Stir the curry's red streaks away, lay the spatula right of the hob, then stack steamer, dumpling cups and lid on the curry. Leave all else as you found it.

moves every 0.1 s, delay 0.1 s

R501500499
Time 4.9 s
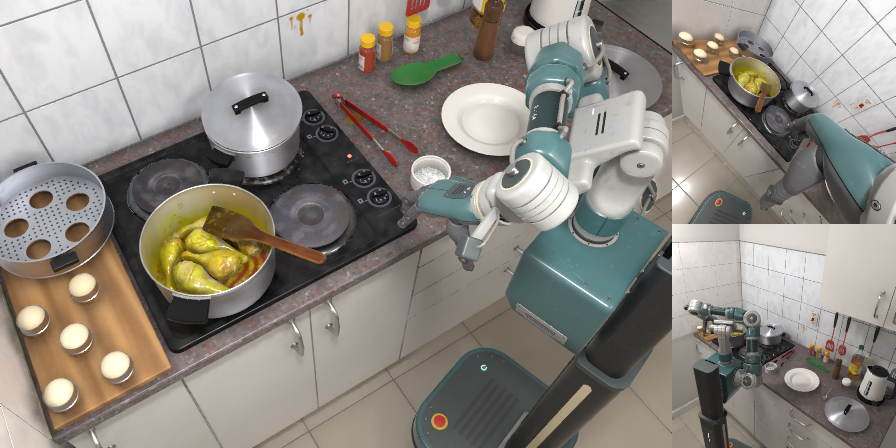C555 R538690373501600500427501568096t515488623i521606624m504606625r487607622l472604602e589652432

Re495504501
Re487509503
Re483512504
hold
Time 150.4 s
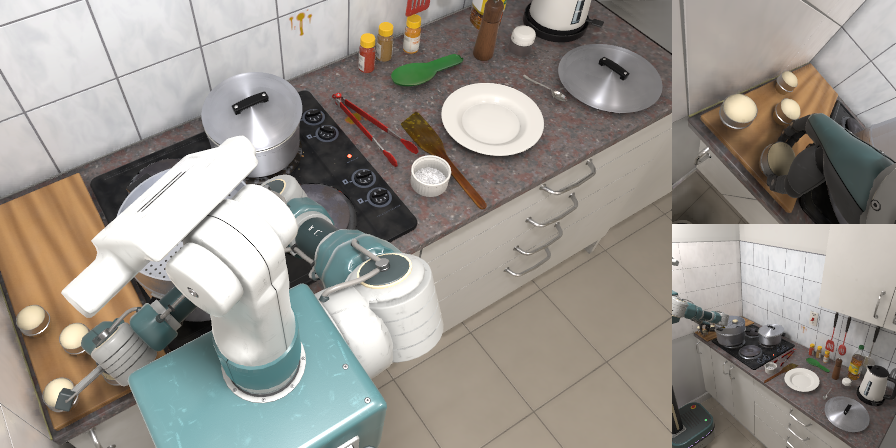C555 R400762354500600500427500569047t515513625i524575625m506576625r490540559l479540553e481698392

R500476499
R500463498e495483508
R500454499r500501499l500501499e493478509
R500449499500501500500e493476508
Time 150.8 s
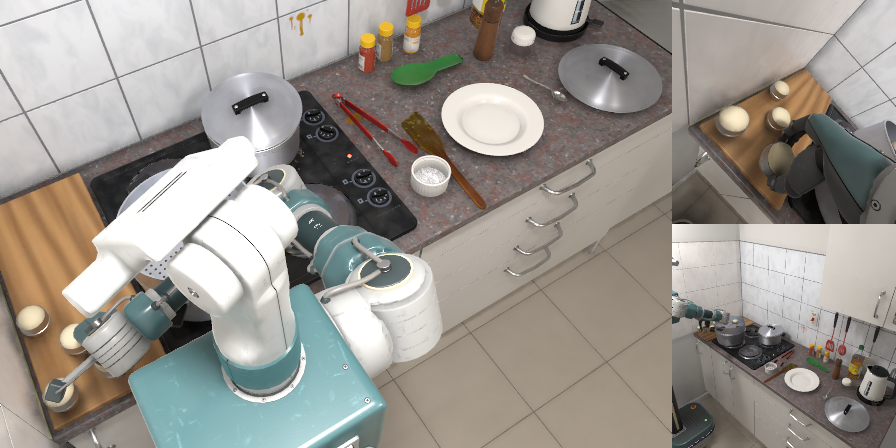C555 R400747354500600500427500569048t515513625i524575625m506576625r490541557l478541552e479691396

R500448499e493476507
R499448498r499501499e493476506
R500448499e493476505
R503448503501501499500e495474506
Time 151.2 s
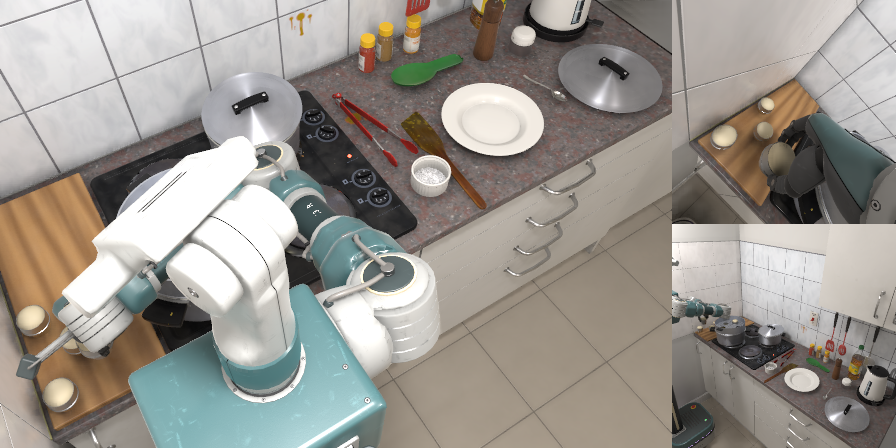C555 R400724354499600499428500570047t515513625i524575625m506576625r490542556l478542551e476681398

R509452508e503477509
R518464518500501500500e519480516
R528477528500502500500e533473523
R534489535500503500500e544478524
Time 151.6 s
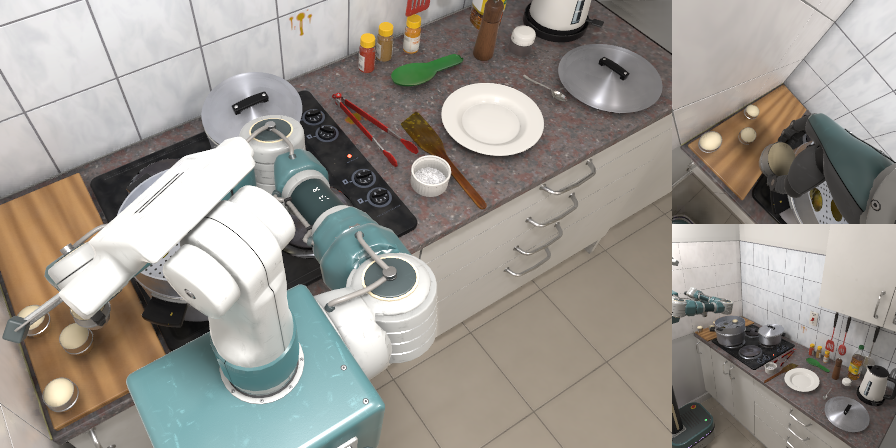C555 R407709362500600500430500571047t515513625i524575625m506576625r490543556l478542551e483670405

R536496537e550491519
R536500536500502500500e555499516
R535501536500502500500e555498511
R534501536500502499500
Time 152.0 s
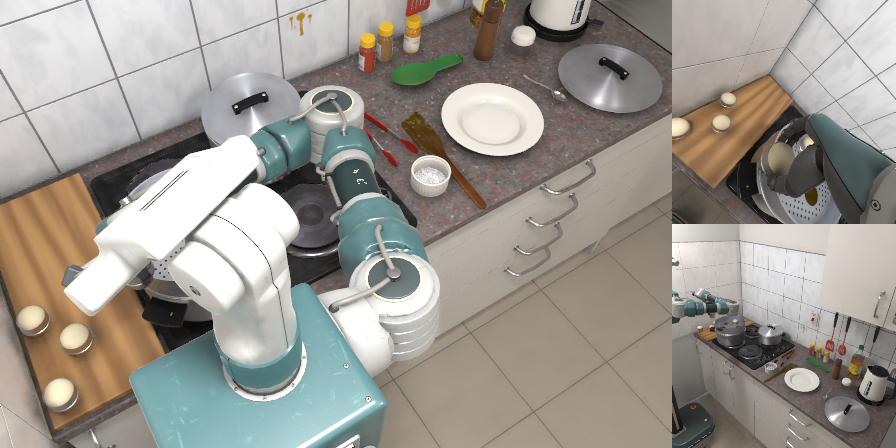C555 R423708379500600500432500573047t515513625i524575625m506576625r490543556l478542551e507668412

R534500536500502499500
R534500536500503500500e555504498
R534500535e554503494
R534501535501502500500e555497492
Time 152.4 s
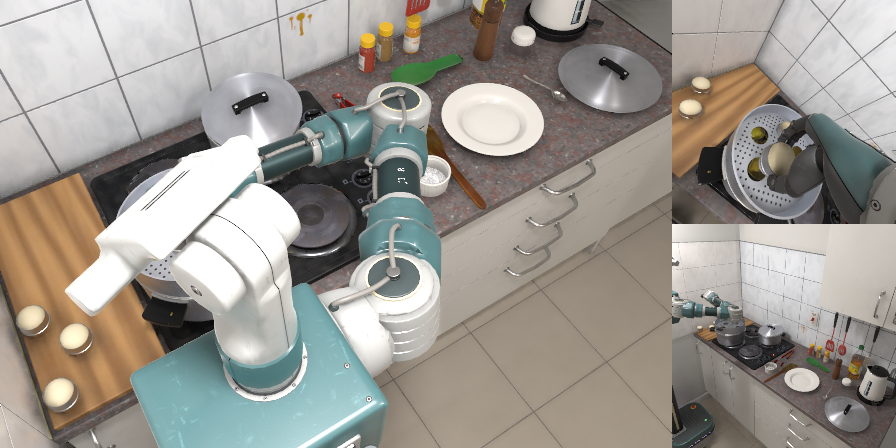C555 R438708396500600499435500576047t515513625i524575625m506576625r490543556l478542551e531668412

R532504534501502500500
R524514526500502500500
R515524516
R507527507
